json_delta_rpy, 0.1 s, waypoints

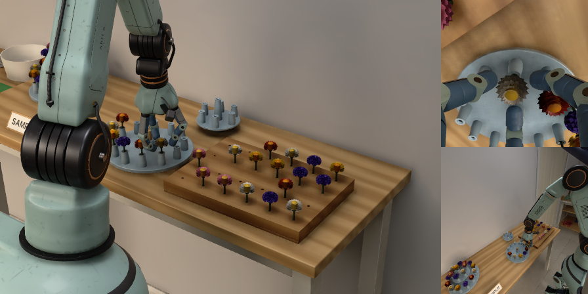R 349 127 926, 9 4 -99, -50 87 -1, 37, tips 0 -27 147, 22 12 147, -23 13 147. Base. Camera -748 -852 1713, 70 52 -48, 59 -81 -1

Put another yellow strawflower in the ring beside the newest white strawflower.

{"arm": {"position": {"x": 0.2, "y": 0.1, "z": -0.6}, "grip": 0.28, "thumb": {"thumb_x": 0.0, "thumb_y": -1.5, "thumb_z": -0.1}, "index": {"index_x": 2.3, "index_y": 2.4, "index_z": 0.0}, "middle": {"middle_x": -0.8, "middle_y": 0.2, "middle_z": 0.1}}, "base": {"forward": -0.6, "left": -0.3, "turn_left": 0.0}}
